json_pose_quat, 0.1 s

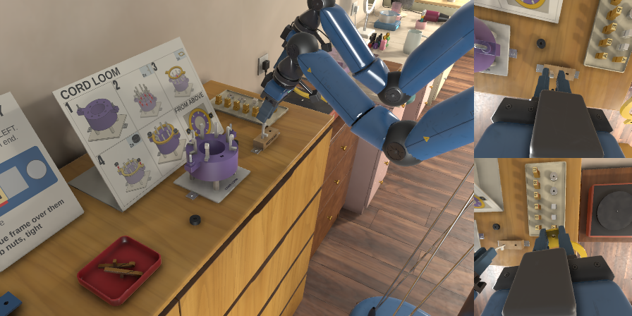R 600 -308 1194, 43 -8 -90, -18 -98 0, 23. L 608 -97 1133, 37 -13 -92, -33 -94 0, 18. Camera 464 869 1676, 18 -80 -58, -97 -23 2
{"right": {"position": [0.600, -0.308, 1.194], "rotation": [0.019, 0.970, -0.086, 0.225], "gripper": 0.023}, "left": {"position": [0.608, -0.097, 1.133], "rotation": [0.034, 0.966, -0.163, 0.199], "gripper": 0.018}}

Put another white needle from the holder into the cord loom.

{"right": {"position": [0.599, -0.308, 1.194], "rotation": [0.019, 0.971, -0.086, 0.224], "gripper": 0.010}, "left": {"position": [0.608, -0.097, 1.128], "rotation": [0.034, 0.965, -0.165, 0.200]}}
